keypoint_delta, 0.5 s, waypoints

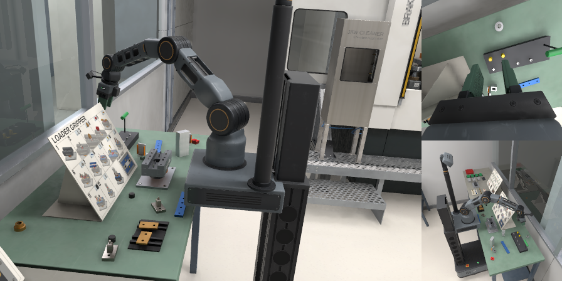R -434 437 1563, -26 96 7, 19 -2 98, 36. Base. Camera 1516, 2 34 94, 100 -6 0

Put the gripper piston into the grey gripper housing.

R442640547465488510472490508
